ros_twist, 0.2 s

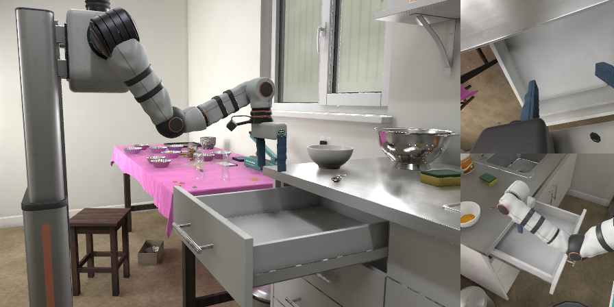R 470 -194 185, 4 -1 -100, 2 -100 1, 96. Camera -61 -1134 359, 41 90 -14, 91 -41 0

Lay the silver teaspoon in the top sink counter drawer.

twist: {linear: {x: 0.068, y: -0.054, z: 0.062}, angular: {x: -0.13, y: -0.50, z: 0.21}}
gripper: {position: 0.087}
